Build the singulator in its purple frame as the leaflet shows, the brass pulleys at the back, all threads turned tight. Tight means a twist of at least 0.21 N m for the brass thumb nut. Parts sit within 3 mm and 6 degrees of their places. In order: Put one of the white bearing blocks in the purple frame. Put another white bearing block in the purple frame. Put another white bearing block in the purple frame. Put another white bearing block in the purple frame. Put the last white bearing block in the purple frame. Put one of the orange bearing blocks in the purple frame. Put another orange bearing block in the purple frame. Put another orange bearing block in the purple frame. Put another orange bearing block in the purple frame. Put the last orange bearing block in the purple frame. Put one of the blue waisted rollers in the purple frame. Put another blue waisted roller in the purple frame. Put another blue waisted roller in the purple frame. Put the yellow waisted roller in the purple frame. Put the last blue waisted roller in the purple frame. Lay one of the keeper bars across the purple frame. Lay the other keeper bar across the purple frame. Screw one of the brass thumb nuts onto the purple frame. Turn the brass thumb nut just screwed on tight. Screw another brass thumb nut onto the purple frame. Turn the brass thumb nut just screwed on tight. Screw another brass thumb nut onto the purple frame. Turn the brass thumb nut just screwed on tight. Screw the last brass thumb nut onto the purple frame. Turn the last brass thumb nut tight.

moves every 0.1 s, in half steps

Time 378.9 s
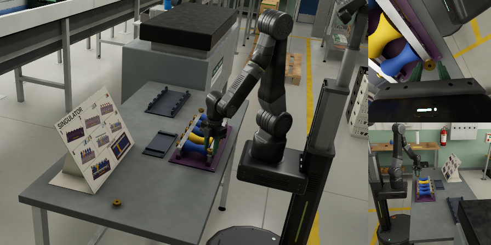C526 R549709611500600499570500429036e594570619

R500500500500492500500
R500500500500452500500
R500500500500412500500
R501500502500396500500
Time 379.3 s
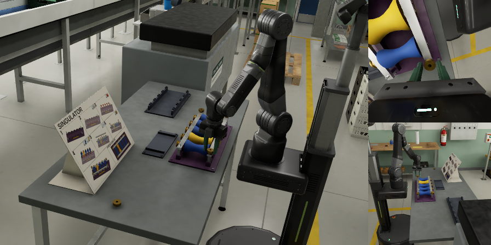C526 R549709611500600500590500457036e594570619

R502500501500394500500
R502500501500394500500
R500498500500394500500
R500498500500394500500
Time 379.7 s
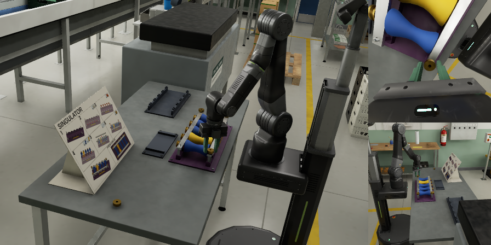C526 R549709611500600500593500537036e594570619

R501500502500394500500
R501500502500394500500
R501500502500394500500
R500500500500394500500
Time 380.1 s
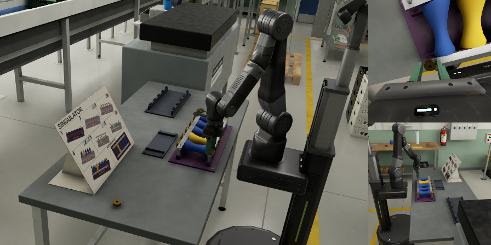C526 R549709611500600500537500593036e594570619

R500500500500392500500
R501500502500392500500
R502500501500394500500
R502498499500394500500
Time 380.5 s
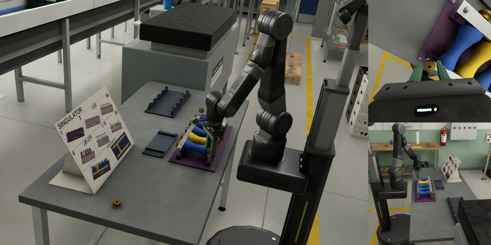C526 R549709611500600500457500590036e594570619

R500498500500394500500
R501500502500394500500
R501500502500394500500
R501500502500394500500
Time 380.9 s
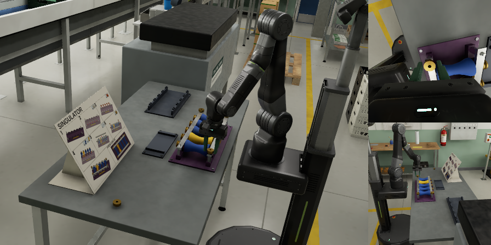C526 R549709611500600500405500530036e594570619

R500500500500394500500
R500500500500392500500
R501500502500392500500
R501498502500394500500
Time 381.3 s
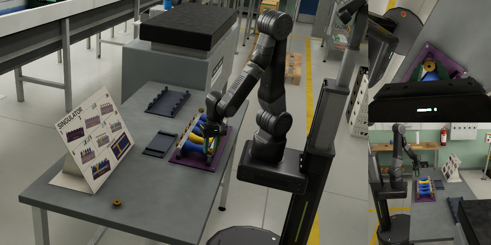C526 R549709611500600500413500450036e593570619

R501498502500394500500
R500500500498394501500
R500500500498394501500
R501500502500394500500
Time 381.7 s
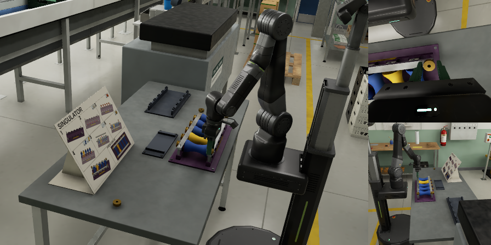C526 R549709611500600500477500403036e594570619

R501500502500400500500
R502500501500438500500
hold
R500498500
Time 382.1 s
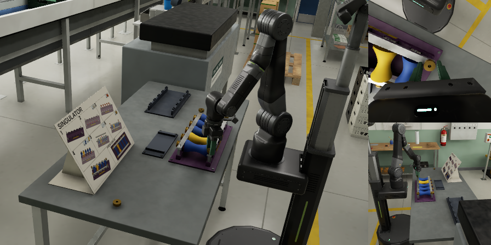C526 R549709611500600500525500403036e594570619

R500498500500500500464
hold
hold
hold
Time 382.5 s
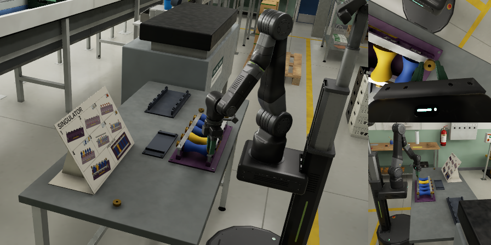C526 R549709611500600500525500403030e594570619

hold
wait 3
R500500500500544500500
R500500500500588500500
R500500500500602500500
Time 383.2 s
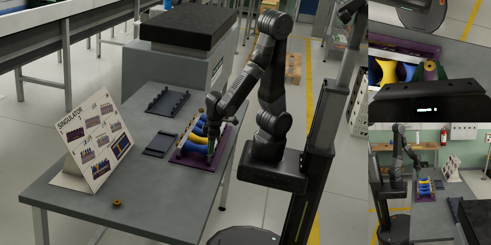C526 R549709611500600500492500400029e594570619

R500500500500602500500
R500500500500602500500
R500500500500602500500
R500500500500602500500
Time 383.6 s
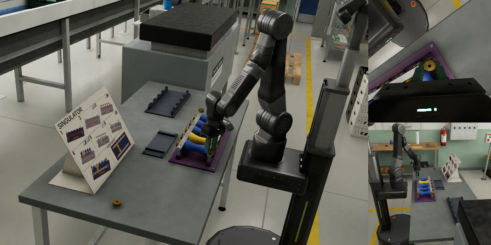C526 R549709611500600500424500435029e594570619

R500500500500602500500
R500500500500602500500
R499500498500602500500
R499500498500602500500
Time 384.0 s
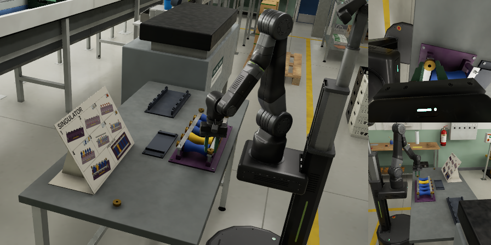C526 R549709611500600500400500508029e594570619

R499500498500598500500
R499500498500574500500
R499500498500546500500
R499500498500536500500
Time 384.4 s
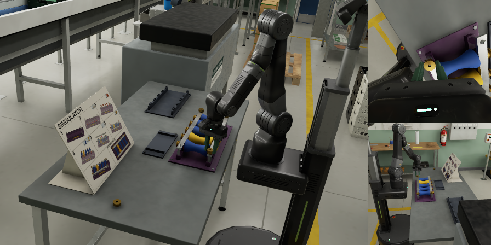C526 R549709611500600500421500561029e594570619

R499500498500534500500
R499500498500532500500
R499500498498538501500
R499500498498562501500
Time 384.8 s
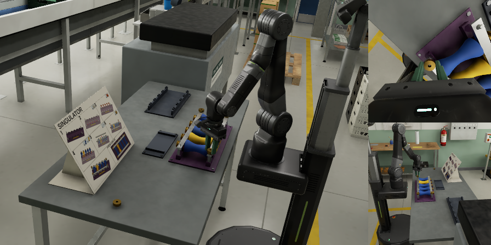C526 R549709611500600500440500580029e594570619

R498500499500584500500
R498500501500578500500
R498500501500560500500
R498500501500540500500
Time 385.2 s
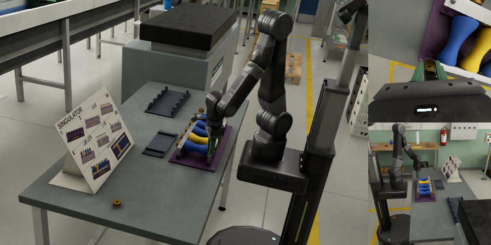C526 R549709611501600500492500600029e593570619

R498500501500524500500
R498500501501518502500
R498500501501518502500
R498500501500516500500
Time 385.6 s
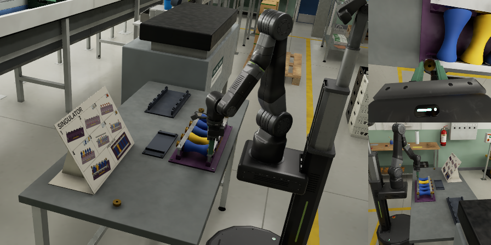C526 R549709611500600500509500600029e594570619

R498500501500518500500
R498500501500532500500
R498500501501546502500
R498500501501552502500
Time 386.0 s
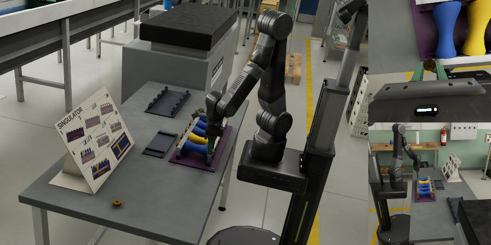C526 R549709611501600500528500596029e593570619

R500500500500552500500
R500500500498552501500
R502500499498554501500
R502500499500554500500
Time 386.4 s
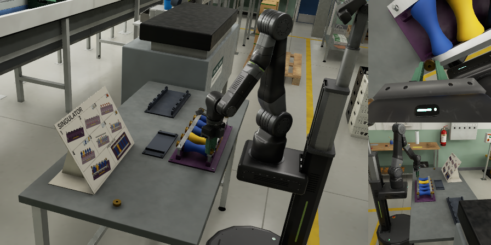C526 R549709611500600500563500577029e593570619

R500500500500490500500
hold
hold
hold
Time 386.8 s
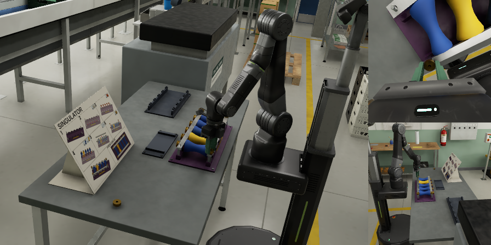C526 R549709611500600500565500576029e593570619

hold
R500500500500528500500
R500500500500552500500
R500500500500540500500
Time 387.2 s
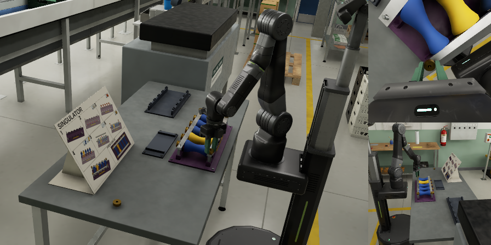C526 R549709611500600500578500563029e593570619

hold
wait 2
R500500500500502500511
hold
hold
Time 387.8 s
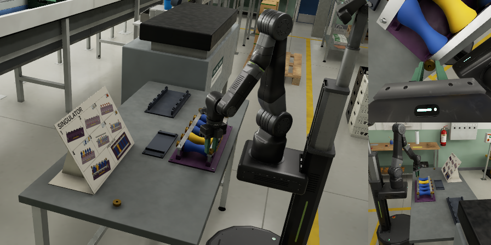C526 R549709611500600500582500558029e593570619

hold
R501500502
hold
R501488502
R501468502500498500500
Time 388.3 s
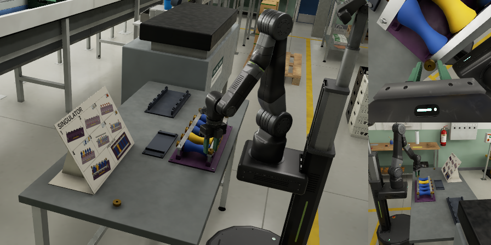C526 R549708611500600500582499557040e594569619

R489454491498490501500
R469450474500478500500
R449460454500470500500
R435482442500466500500
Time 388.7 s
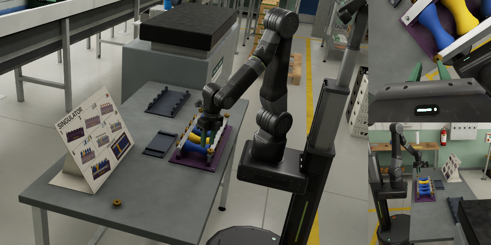C526 R542698606500600500573500569040e599568621

R428496440500464500500
R428500438500464500500
R430500437500464500500
R428500438498464501500
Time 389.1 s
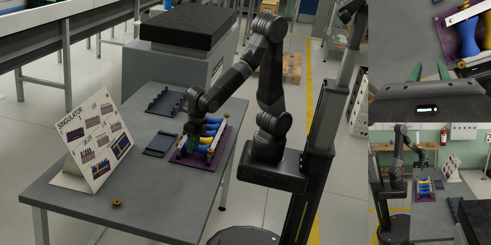C526 R526698591501600501551499586040e587572612

R428500438498464501500
R430498437500464500500
R430498437501464502500
R428500438499464502500
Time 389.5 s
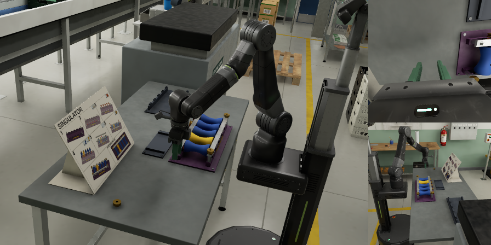C526 R510698577500600501525499597040e575579603

R428500440498464501500
R430498439498464501500
R430498437498464501500
R430498437500464500500
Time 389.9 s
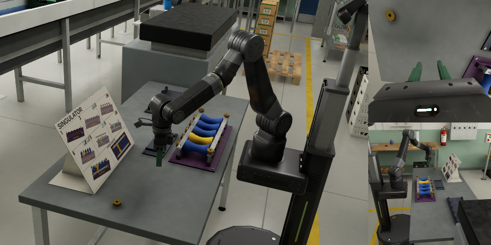C526 R494698563501600500497500600040e564588594

R430498437501464502500
R430498437499464502500
R430498439498464501500
R428500440498464501500
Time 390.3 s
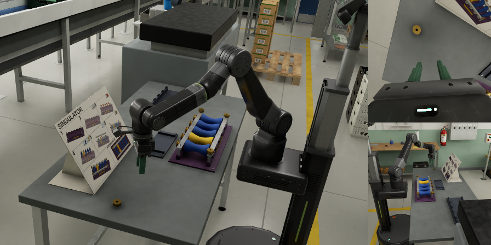C526 R478698548500600500469500595040e554600585

R430506439499464502500
R433518440501464502500
R446538451500464500500
R466566470498466501500
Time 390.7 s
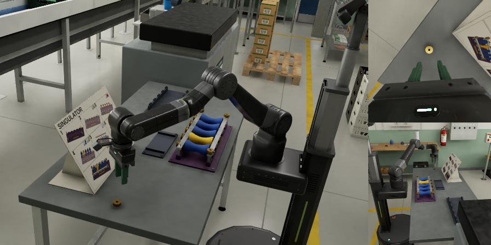C526 R463703535501600501444500583040e543619576

R483570486499470502500
R497558497499478502500
R502534499498488501500
R502514501
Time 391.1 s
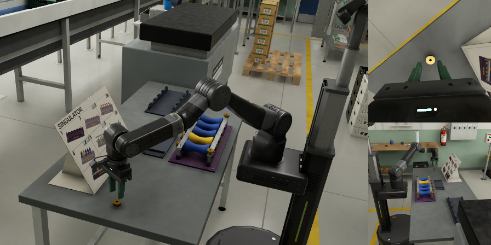C526 R461716533500600500430500572040e539627573

hold
hold
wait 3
R502496501
R505496503
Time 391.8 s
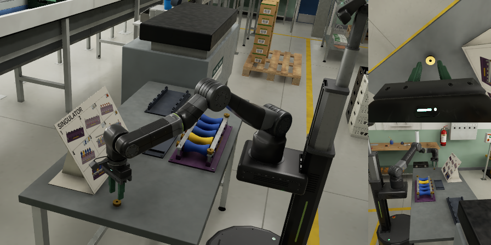C526 R461716534500600500430500572040e539627573

R505496503
hold
hold
R503510503
R506522507
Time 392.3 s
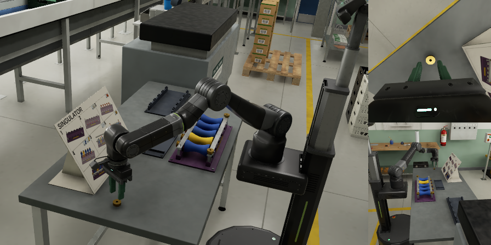C526 R461716534500600500430500572040e539627573

R506532507
R504536505
R503532503
R502520501
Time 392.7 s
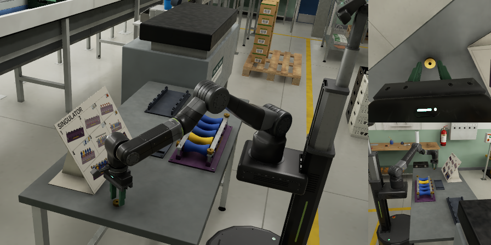C526 R462725535500600500430500572040e538629573

R502508501501500502500
hold
hold
R502496501500500500460
hold
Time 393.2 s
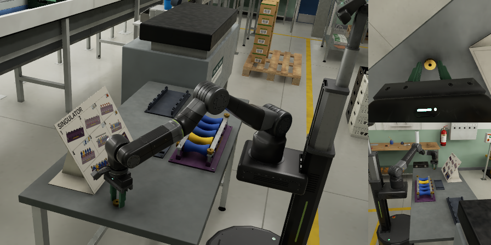C526 R462726535500600500430500572040e538630572

hold
hold
hold
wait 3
R502478501
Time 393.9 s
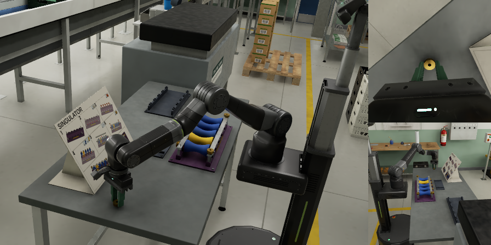C526 R462726535500600500430500572029e538630572

R502456501
R502426501500492500500
R503408503500484500500
R510398512500482500500
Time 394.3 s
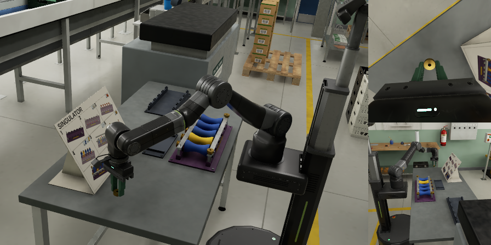C526 R462711535500600500426500567029e541623575

R520406527500478500500
R536430552500476500500
R549456575502478499500
R556476586502478499500
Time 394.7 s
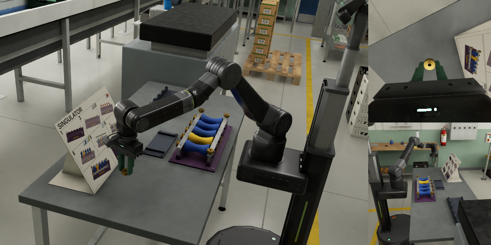C526 R468696546499600500416499554029e548606583

R559490587500476500500
R559496589500476500500
R559498589501478498500
R559498589502478499500
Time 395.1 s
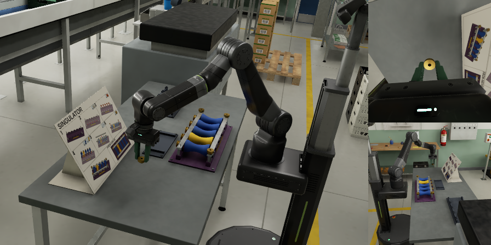C526 R481695565500600500407500538029e557592594

R559498589500478500500
R559496589500478500500
R557496588500476500500
R557498588502476499500
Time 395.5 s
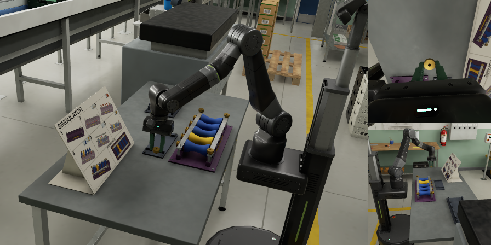C526 R494695585499600500402499520029e567582605

R559498589502478499500
R559498589500478500500
R559498587500478500500
R559498587502478499500
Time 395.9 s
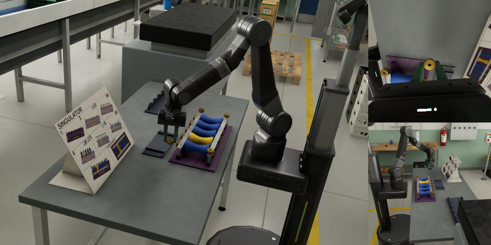C526 R506695604499600500400499503029e576576615

R555498582502478499500
R542498565500484500500
R529498544502490499500
R515498523
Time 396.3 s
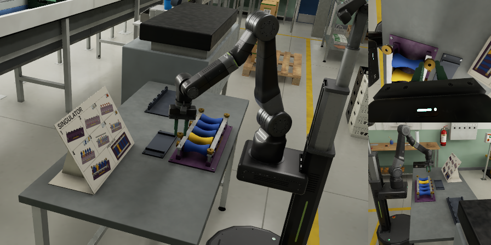C526 R516695619499600500400499490029e583572622

hold
hold
hold
hold
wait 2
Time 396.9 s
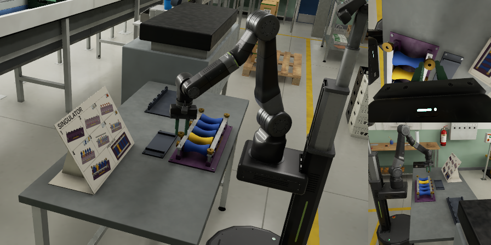C526 R516695619500600501401500490029e583572622

hold
R501500502
hold
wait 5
R503520503
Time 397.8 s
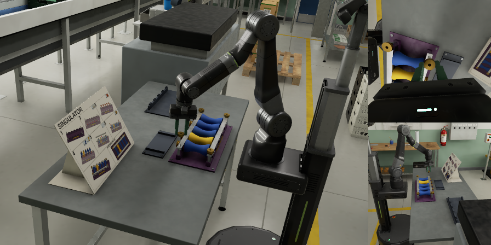C526 R516696620499600501401500490029e583572622

R504540507498500499500
R502546508
R502542506
R503532503
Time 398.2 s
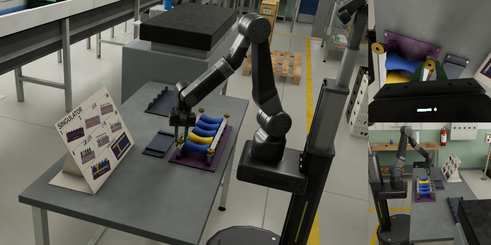C526 R516706621500600500401500490029e576575621

R502520501
hold
R502502499
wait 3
R501502498500542500500
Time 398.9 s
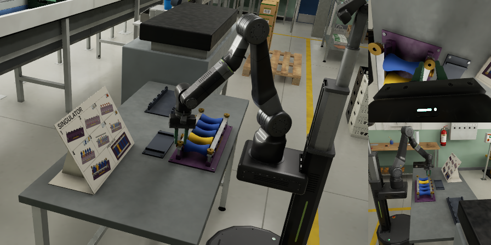C526 R516707621500600500401500490029e574576620

R501500498500586500500
R501500498500602500500
R499500498500602500500
R499500498500602500500
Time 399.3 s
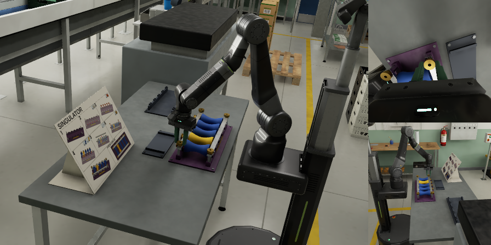C526 R516707621501600500418500557029e574576620

R499500498501602502500
R499500498501602502500
R499500498500602500500
R498500499498604501500
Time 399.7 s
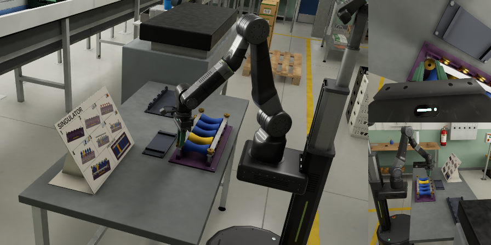C526 R517707621500600500472500596029e574576620

R498500499501604502500
R498500499501602502500
R498500501498602501500
R498500501500602500500
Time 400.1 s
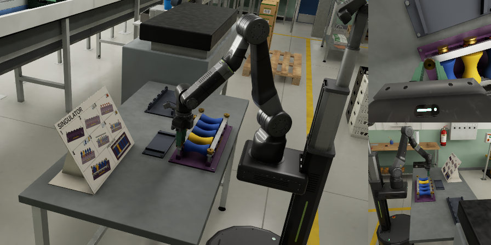C526 R517707621501600500556500583029e574576620

R498500501501602502500
R498500501501602502500
R498500501500602500500
R501500502500602500500
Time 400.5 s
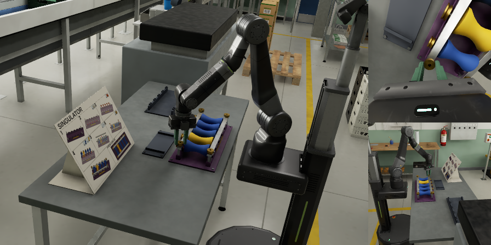C526 R516707620501600500598500520029e574576620

R501500502500602500500
R501500502500602500500
R501500502500602500500
R501500502500602500500
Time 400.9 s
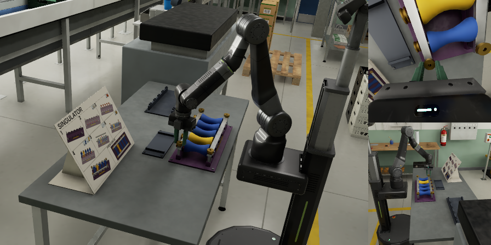C526 R516707620500600499583500445029e574576620

R502500501502594499510
R502500501502558499508
R502500501500520500500
hold
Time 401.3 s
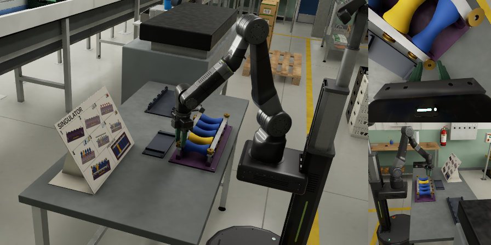C526 R516707621500600500550500414037e574576620

R502500499500492500500
R502500499500454500500
R501498502500412500500
R501498502500396500500
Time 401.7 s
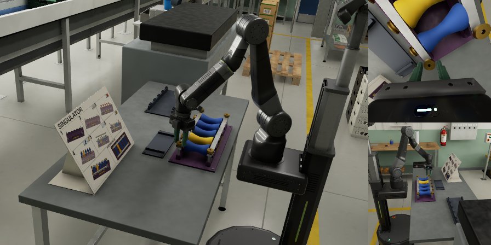C526 R516707621500600500577500436037e573576620

R502500499500394500500
R502500499498394501500
R502498501498394501500
R501498502500392500500
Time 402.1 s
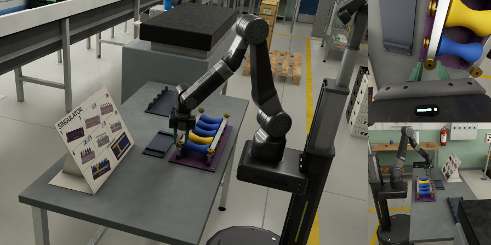C526 R516708620500600499600500502037e574576620

R502498501500392500500
R502500499500394500500
R502500501500394500500
R501500502500394500500
